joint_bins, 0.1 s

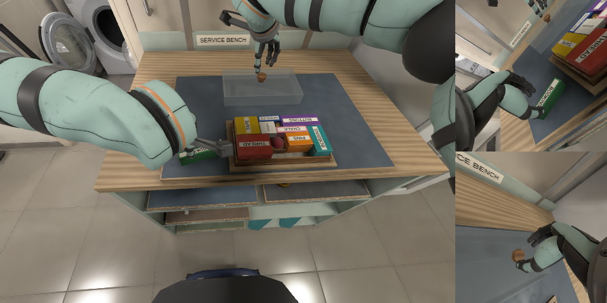R joints 124 37 -103 59 -128 97 -115, 723 -141 112, 0 0 -100, 70 -71 0, 42, tips 13 12 105, 17 67 105, 3 67 105. L joints 115 53 -80 133 101 -111 144, 462 55 87, 1 0 -100, -100 -3 -1, 33, tips 13 -17 104, 17 -62 105, 4 -62 105. Torso joints 117. Base. Head -3 39. Camera 237 -5 402, 55 -4 -84, -5 -100 2

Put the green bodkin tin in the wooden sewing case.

128 128 128 128 128 128 128 133 128 128 128 128 128 128 128 128 128 131 128 124 127 134 123 143 104 128 128 128 128 128 128 128 128 128 128 128 128 128 128 128
